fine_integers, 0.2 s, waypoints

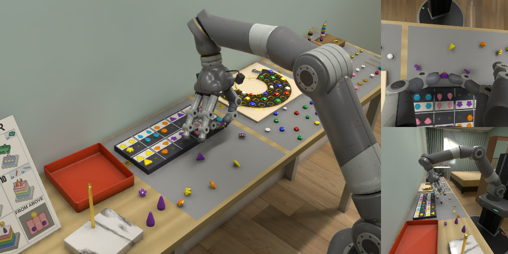R 529 -252 78, -33 24 -91, 41 91 9, 17, tips 0 -22 158, 30 113 166, 0 19 160, -30 116 164. Base. Camera 217 899 939, 27 -76 -59, -93 -37 5
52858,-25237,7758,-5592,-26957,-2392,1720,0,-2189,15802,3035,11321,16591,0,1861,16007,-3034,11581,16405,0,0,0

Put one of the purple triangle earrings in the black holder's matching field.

52879,-25222,8146,-6422,-26811,-2556,221,0,-2051,15754,3034,11416,16543,0,1701,15831,-3034,11281,16605,3,0,4
